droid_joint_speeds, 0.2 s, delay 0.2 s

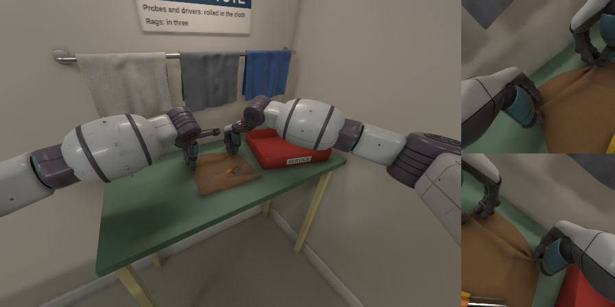R joints 114 49 -76 91 65 -60 27, 902 -231 20, 2 1 -100, 95 30 2, 0, tips 22 50 152, 30 69 154, 6 68 153. L joints 118 24 -83 94 46 -83 75, 858 -41 21, 3 0 -100, -100 -7 -3, 25, tips 22 -35 153, 30 -81 154, 6 -81 154. Torso joints 269. Base. Head -17 33. Camera 266 -26 437, 80 -25 -54, -29 -96 0

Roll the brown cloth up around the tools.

[0.00, 0.00, 0.00, 0.00, 0.00, 0.00, 0.00, 1.00, 0.000, 0.000, 0.000, 0.000, 0.000, 0.000, 0.000, 0.000, 0.000, 0.00, 0.00, 0.00, 0.00, 0.00, 0.00, 0.00, 0.88, 0.000, -0.010, 0.000, 0.000, 0.010, 0.000, 0.000, 0.012, 0.000, 0.000, 0.000, 0.000, 0.00, 0.00, 0.00]
